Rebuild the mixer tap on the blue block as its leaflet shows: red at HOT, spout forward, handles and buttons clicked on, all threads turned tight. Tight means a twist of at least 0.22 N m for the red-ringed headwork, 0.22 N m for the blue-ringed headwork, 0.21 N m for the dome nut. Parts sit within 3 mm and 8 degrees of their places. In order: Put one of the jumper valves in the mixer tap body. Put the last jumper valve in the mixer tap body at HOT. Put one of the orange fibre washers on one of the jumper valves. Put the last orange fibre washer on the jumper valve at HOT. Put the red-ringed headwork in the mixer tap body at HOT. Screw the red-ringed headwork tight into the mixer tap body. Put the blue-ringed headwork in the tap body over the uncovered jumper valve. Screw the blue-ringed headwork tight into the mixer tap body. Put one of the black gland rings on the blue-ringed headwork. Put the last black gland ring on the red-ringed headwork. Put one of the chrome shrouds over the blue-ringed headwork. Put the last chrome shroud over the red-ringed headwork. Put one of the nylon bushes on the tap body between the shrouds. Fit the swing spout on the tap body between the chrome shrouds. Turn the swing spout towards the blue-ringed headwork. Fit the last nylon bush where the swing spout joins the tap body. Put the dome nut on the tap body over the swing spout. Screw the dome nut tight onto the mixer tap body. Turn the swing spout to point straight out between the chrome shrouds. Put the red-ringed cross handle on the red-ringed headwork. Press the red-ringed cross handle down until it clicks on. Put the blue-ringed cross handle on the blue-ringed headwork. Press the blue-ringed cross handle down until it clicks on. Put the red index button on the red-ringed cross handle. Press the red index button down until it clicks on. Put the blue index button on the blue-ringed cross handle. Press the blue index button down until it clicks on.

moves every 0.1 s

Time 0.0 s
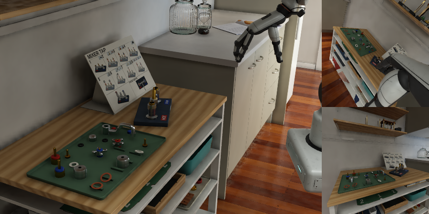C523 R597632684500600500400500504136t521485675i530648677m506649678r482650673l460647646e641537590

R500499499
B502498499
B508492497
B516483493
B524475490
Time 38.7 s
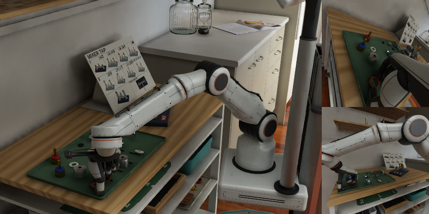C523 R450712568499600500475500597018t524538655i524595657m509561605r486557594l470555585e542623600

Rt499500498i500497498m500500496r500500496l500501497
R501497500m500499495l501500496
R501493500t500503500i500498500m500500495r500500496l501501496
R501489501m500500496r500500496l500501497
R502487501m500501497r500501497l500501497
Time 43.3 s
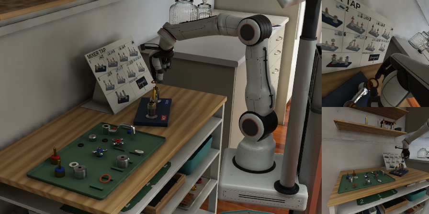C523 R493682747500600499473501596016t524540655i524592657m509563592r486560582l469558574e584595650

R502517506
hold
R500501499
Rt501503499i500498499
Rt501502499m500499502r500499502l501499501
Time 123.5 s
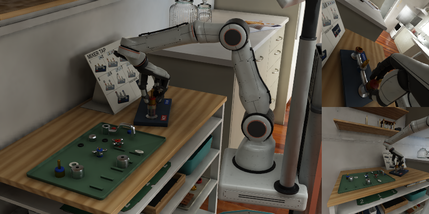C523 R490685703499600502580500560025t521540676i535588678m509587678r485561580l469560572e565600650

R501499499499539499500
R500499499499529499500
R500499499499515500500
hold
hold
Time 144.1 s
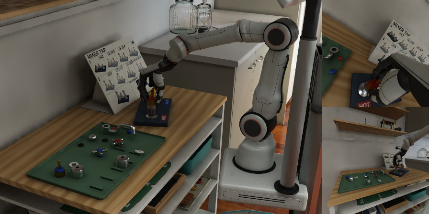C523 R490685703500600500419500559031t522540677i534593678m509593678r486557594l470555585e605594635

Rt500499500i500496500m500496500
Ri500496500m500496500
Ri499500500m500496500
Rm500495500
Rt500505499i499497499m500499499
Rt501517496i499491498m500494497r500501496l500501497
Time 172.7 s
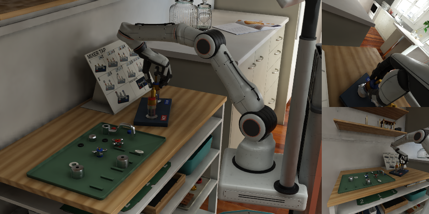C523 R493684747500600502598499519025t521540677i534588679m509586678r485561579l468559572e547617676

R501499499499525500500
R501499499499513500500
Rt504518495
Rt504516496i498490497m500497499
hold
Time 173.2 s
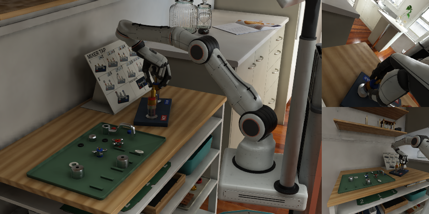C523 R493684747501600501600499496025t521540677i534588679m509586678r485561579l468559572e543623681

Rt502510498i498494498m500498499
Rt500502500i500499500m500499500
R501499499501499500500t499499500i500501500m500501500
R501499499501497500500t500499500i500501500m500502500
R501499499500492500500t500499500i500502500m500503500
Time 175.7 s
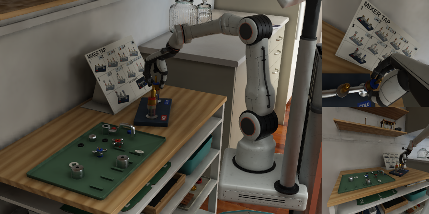C523 R493684748501600501420500560037t521537676i533596678m509596678r486557594l470555585e585595653

R500499500499476501500
R500499500499474501500
R500500500499471501500
R500500500499469501500
R500500500499466500500
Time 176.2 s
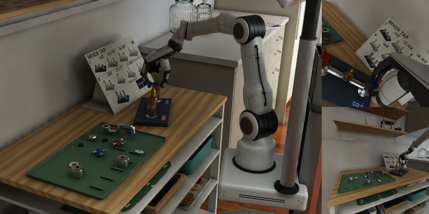C523 R493684748500600501401500511037t521537676i533596678m509596678r486557594l470555585e582597662

R500499499499461500500
R500499499499458500500
R500500500498456500500
R500500500498456499500
R500500499498458499500
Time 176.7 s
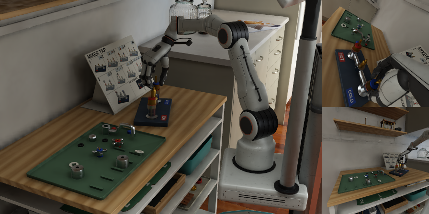C523 R493684748500600502423501436037t521537676i533596678m509596678r486557594l470555585e571608682

R500500498498462499500
R500500499498467499500
R500500499498474499500
R500500499498487498500
hold
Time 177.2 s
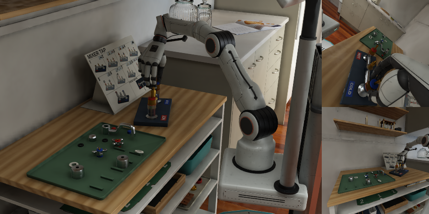C523 R493684747500600501458501409037t521537676i533596678m509596678r486557594l470555585e560620694

hold
R501499499500500500500
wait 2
Rt500504500i500497500m500496500
Ri500496500
Rt500504500i500496500m500495500
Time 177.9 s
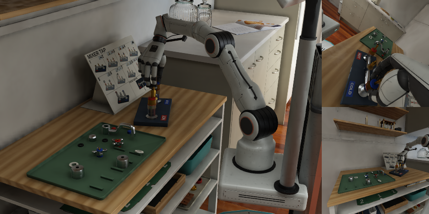C523 R493685747501600501458501409032t521539677i533593678m509592678r486557594l470555585e560621694

R501499498500501500500t500499500i500496500m500495500
R501499498500503500500t500498500i500496500m500495500
R500499499500507500500i500496500m500495500
R501499500500516500500i500496500m500495500
R501499500501526500500t501504499i500499500m500499499
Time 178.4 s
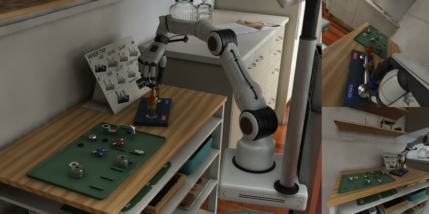C523 R492685747502600500443501418029t521537677i534588678m509587679r486557594l470555585e562618692

R502499500501534501500t501511498i499498499m500497498r500501497l500501497
R502499500501538501500t502516496i499495498m500494497r500500496l501500496
R502498500501542501500t502517496i499494498m500492497r500500496l501501496
R502498500502543501500i499493498r500500496l501501496
R502498499502543501500r500500496l501501496
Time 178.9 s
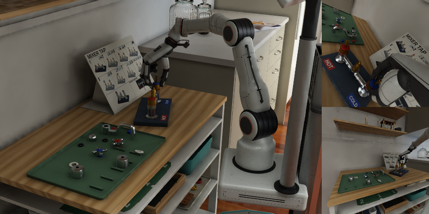C523 R493685748502600499402501479027t521540676i534588678m509588678r486557588l470557579e575603676

R502498499502542501500r500501496
R502498499502538501500r500501496l500501497
R502498499502534501500m499491497r500501496l500501497
R502499499502531500500
R502499499502528499500r499501497l500501497
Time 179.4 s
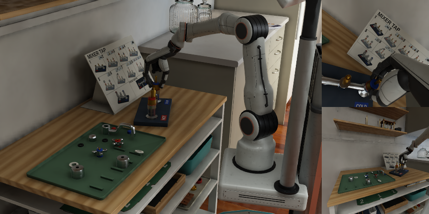C523 R493684748500600499410500544026t521540676i534588678m509588678r486558583l470558575e583596658

R501499499502525499500
R501499499502523499500r499502498
R501499499501522499500
R502499499501522499500
R502499499501522499500r500502498l500501499
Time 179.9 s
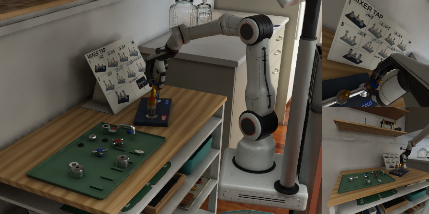C523 R493684748499600500437500578026t522540676i534589678m509588678r486560580l469559573e586595651

R501499499501523499500
R501499499501524499500
R501499499501527499500
R501499499500532499500
R501499499500536499500
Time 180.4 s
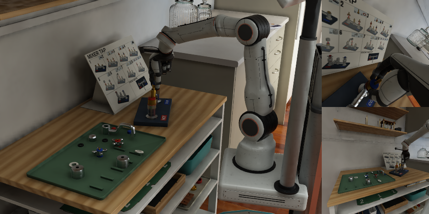C523 R493684748498600500485500599026t522540676i534589678m509588678r486561579l469560572e583595651

R501499499500540498500
R501499499500545498500
R501499499500547498500t500515497i499492498
R501498499500546498500
R501499499499545498500
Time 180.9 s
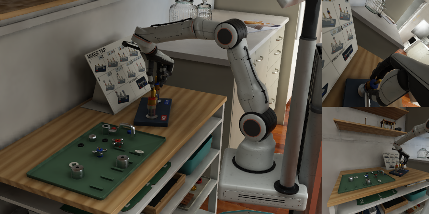C523 R493684747499600502564500577026t522540677i534588678m509587678r486561579l469560572e565601661

R501499499499545499500
R501499499499543499500
R501499499499541499500
R501499499499536499500
R501499499499532499500
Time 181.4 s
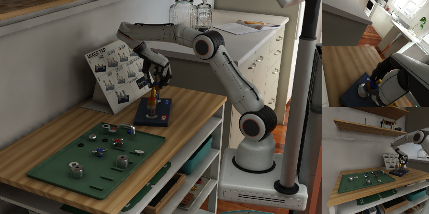C523 R493684747500600502599500513026t521539677i534587678m509587678r486561579l469560572e547616675

R501499499499525500500
R501500499499512500500
hold
R501499499
R501499499500500500500
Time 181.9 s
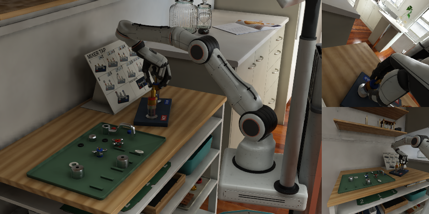C523 R493684747501600501600499496026t521539677i534587678m509587678r486561579l469560572e543623681

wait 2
Rt500510498i499497499m500495498
Rt500502500i500499500m500499500
R501499499500498500500t500499500i500501500m500501500
R501499499500495500500t500499500i500502500m500502500
R501499500500486500500t500498500i500502500m500502500
R501499500500475500500t500498500i500503500m500503500
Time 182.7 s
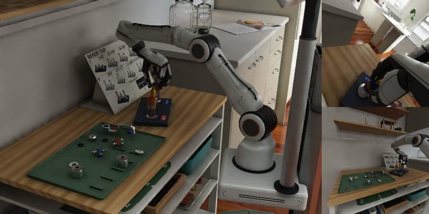C523 R494685747501600501600499507031t521536677i534589678m509589678r486561579l469560572e544620679

R501499499500467501500t500497499i500505500m500507500r500498503l501498503
R501498499500463501500t500499499i500505500r500498505l500498505
R501498500501459501500t501501499r500495507l501497508
R501498500501457501500t501503500r500498508l500499505
R501498499501455501500r500500506l500500504
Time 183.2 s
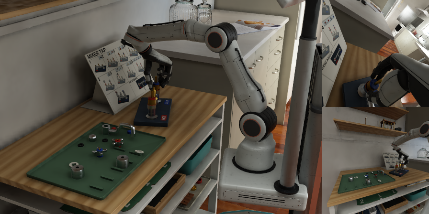C523 R493685748500600500571500570038t521536676i534595678m509596678r486556587l469557579e559605665

R501497500501455501500r500501505l501500502
R501498500501454501500r500500503l501500502
R501498500501453501500r500500503l501500502
R501498499501457501500l500500502
R501498500501462502500r500500502
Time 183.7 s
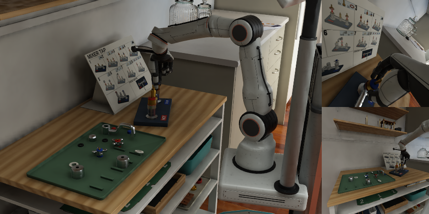C523 R493685748501600500494500600037t521537676i534595678m509596678r486557593l469557583e579596653

R501498500500466502500l500499501
R501498500500470502500l501499501
R501498501501473501500
R501498501501476501500
R501499501500478501500l500500501
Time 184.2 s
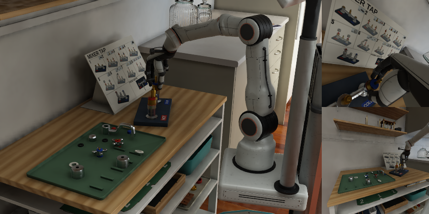C523 R493684748501600500442500582037t521537676i534595678m509596678r486557594l470556584e585595651

R501499501500478501500
R501499500500478501500
R501499500499478501500
R500499500499476501500
R499499500499474501500
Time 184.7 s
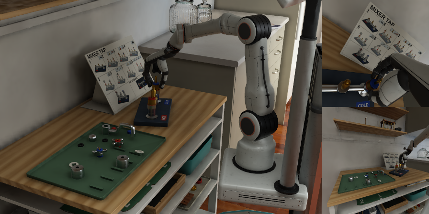C523 R493684748501600501414500550037t521537676i534595678m509596678r486557594l470556585e585595655

R500500500499473501500
R500499501499470501500
R500499500499467501500
R500500500499463501500
R500500500499459500500
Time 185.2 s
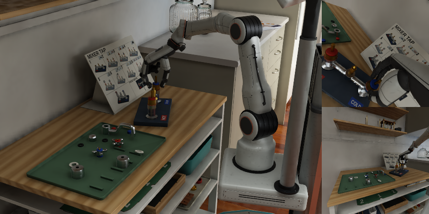C523 R493684748500600501400500494036t521537676i534595678m509596678r486557594l470556585e579600668

R500500500499456500500
R501500499498456500500
R501500499498458499500
R500500499498460499500
R500500499498465499500
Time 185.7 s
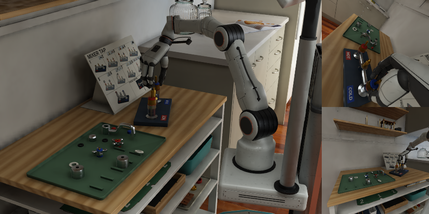C523 R493685747499600502436501424036t521537676i534595678m509596678r486557594l470556585e566613688

R500500499498471498500
R500499499499483498500
hold
hold
hold
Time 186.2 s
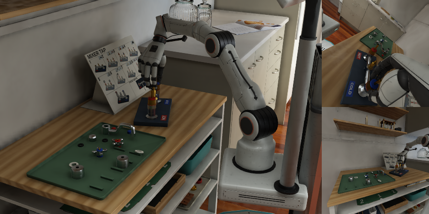C523 R493685747501600501458501409036t521537676i534595678m509596678r486557594l470556585e560620694

Rt500502500i500498500m500496499
Rt500505500i500496500m500494499
Ri500496500m500495500
Rt500499500i500495500m500496500
R501499499500503500500i500495500m500496500
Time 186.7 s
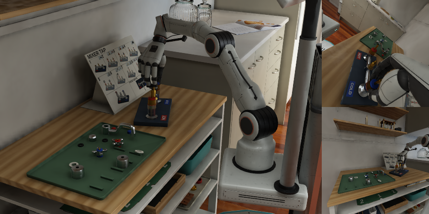C523 R493685747501600501458501409029t521540677i534591678m509590678r486557594l470556585e560621694

R500499499500507500500t500499500i499500500m500495500
R501499500500516500500m500495500
R501499500500526501500t500504499i499497499m500499499r500500499
R502499500501534501500t501510498i500494499m500498498r500500497l501500497
R502499500501538501500t502516496i499491498m500495497r500500496
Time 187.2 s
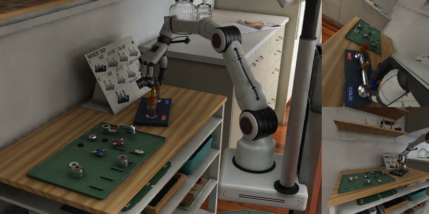C523 R492685747502600499428501431028t520539676i534589678m509588678r486557593l470556584e567612687

R502499500502541501500t503517496m500493497r500500496l501501496
R502499500502543501500i499492498m500493498r500500496l501501496
R502499499502543501500i499491498r500500496
R502499499502541501500r500500496l500501497
R502499499502537501500r500501496l500501497
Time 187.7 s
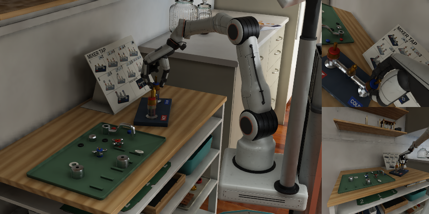C523 R493685748501600499400501502025t520540676i534588678m509586677r486557587l470557578e579599668

R502499499502534500500
R501499499502531499500t504516496r499501496l500501497
R501500499502528499500
R501500498502526500500i498491497r499501497l500501497
R501500498501524500500
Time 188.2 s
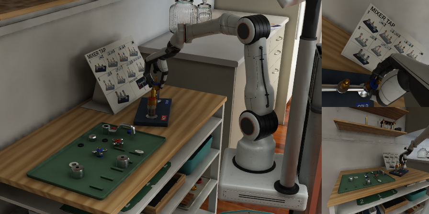C523 R493684748499600499417500556025t521540676i534588678m509586677r486558582l469559574e585595655

R501499498501522499500r500502498l500501498
R501499499501522498500
R501500498501522499500
R501500498500523499500r500502499
R500500499500525499500
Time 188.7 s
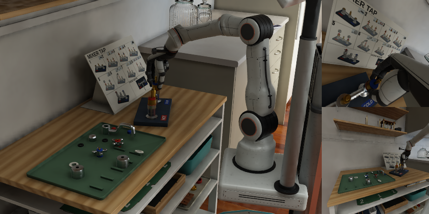C523 R493684748499600500448500585025t521541676i534589678m509586678r486560580l469560572e586595651

R500500499500526499500
R500500499500531498500
R500500499500536498500
R500499499501541498500
R500499499500544498500
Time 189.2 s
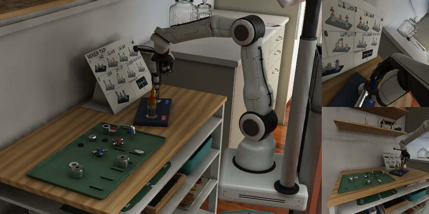C523 R493684748498600500508500600025t521540676i534588678m509586677r486561579l469560572e578596654

R500500499500546499500
R500500499500546499500
R500499500499545498500
R500500500499545498500
R500500500499544499500
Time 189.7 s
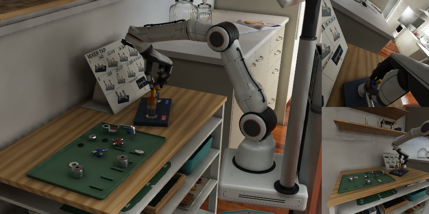C523 R493685747499600502581500559025t521540676i534588678m509586677r486561579l469560572e556607667

R500500500499540500500
R500500500499537500500
R501500500499533499500
R500500500499525500500
R500500501499513500500
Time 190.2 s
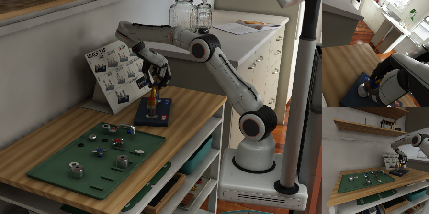C523 R493685747500600502600500499025t521540676i534588678m509586677r486561579l469560572e543621680

hold
Rt505516496
hold
Rt503510498i499494499m500497499
Rt500502500i500499500m500499500
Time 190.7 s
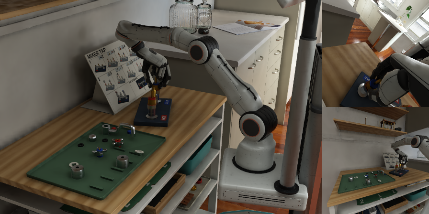C523 R493685747501600501600499496025t522540676i534588678m509586678r486561579l469560572e542623681

R501500501500499501500t499499500i500501500m500501500
R501500501500497501500t499499500i500501500m500502500
R501500500500492500500t500498500i500502500m500503500
R501499500500482500500t500498500i500503500m500503500
R501499500500473500500t501496500i500506500m500508500r500498503l501498503
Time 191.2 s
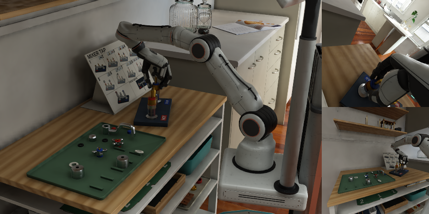C523 R493685747501600500599499510031t521537677i534591678m509589678r486561579l469560572e545620678

R501498499500466501500m500506500r500498505l500498505
R501498499501462501500t501500500r500497510l501497508
R501497499501458501500t500502500l500499505
R501497499501456501500r500500505l500500504
R501498500501455501500r500500503l500500502
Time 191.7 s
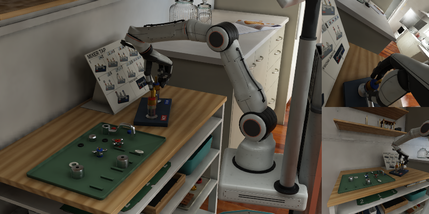C523 R493685748500600500567500574038t521536677i534596678m509595678r486558590l469557580e560604664

R501498500501455501500t500501500r500500503l501500502
R502498500501454501500l501500502
R502497500501454501500r500499502l501500502
R501498499501458501500l500499502
R501498500500463501500
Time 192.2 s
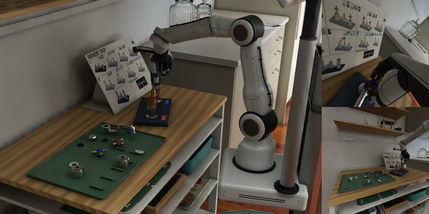C523 R493685748501600500489500599037t521537677i534596678m509595678r486557593l470556584e580596653

R501498500500468502500l500499501
R501498501501472502500
R501498500501474501500
R502499500500476501500l501500500
R502499501500478501500
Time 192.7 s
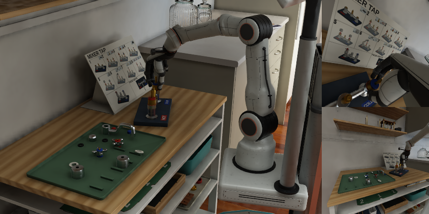C523 R493685748501600500440500580037t521537677i534596678m509595678r486557593l469556584e585595651

R501499501500479501500
R500499500499478501500
R501499500499477501500
R501499501500476501500
R500499500500474501500
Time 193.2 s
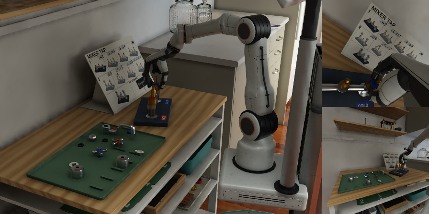C523 R493685748501600501412500548037t521537677i534596678m509595678r486557593l470556584e584596656

R500499500499471501500
R500499500499468501500
R500499500499466500500
R500500499499462500500
R500500499498458500500
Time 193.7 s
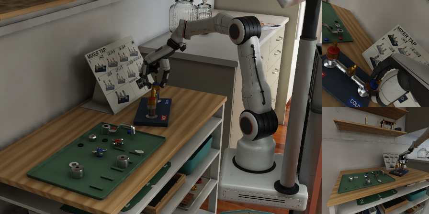C523 R493685748500600502401501488037t521537677i534596678m509595678r486557593l470556584e578600670

R500500500498457500500
R501500500498456499500
R501500499498458499500
R500500499498461499500
R500499499498466499500
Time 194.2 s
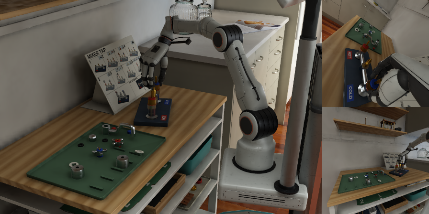C523 R493685748500600502438501421037t521537677i534596678m509595678r486557593l470556584e565614689

R500499498498474499500
R500500498499487499500
hold
R501499499
hold
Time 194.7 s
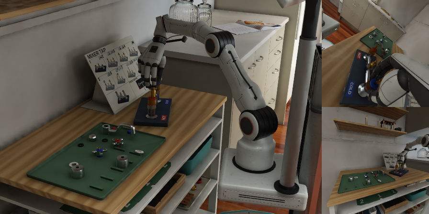C523 R492685747500600501459501409037t521537677i534596678m509595678r486557593l470556584e560621694

Rt500505500i499494500m500496500
Rm500495500
Rt500505500i500493500m500495500
Rt500499500i500498500m500495500
R501499499500501500500m500495500
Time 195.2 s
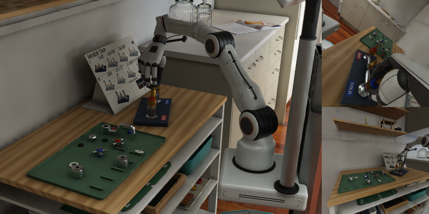C523 R493685748500600500459501409029t521540677i534591679m509590678r486557593l470556584e560621694

R501499499500504500500t500502499i500497499m500499500
R501499499500509500500t501509498i499494498m500499499r500500499l500500499
R501499499500519500500t501514497i499492498m500497498r500500496l500500496
R501499500500529500500t502519495i498490497m500493497l501500496
R501498500501535500500r500500496l501501496
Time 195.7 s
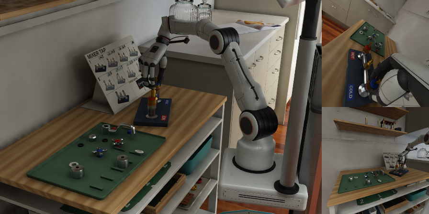C523 R493685748502600500435501424026t520541676i534589678m509588677r486557590l470556581e565615690

R502498499501540501500t503517496r500500496l501501496
R502498499502543501500r500500496
R502498500502544501500r499501496l500501497
R502498500502543501500r499501496l500501497
R502498499502540501500
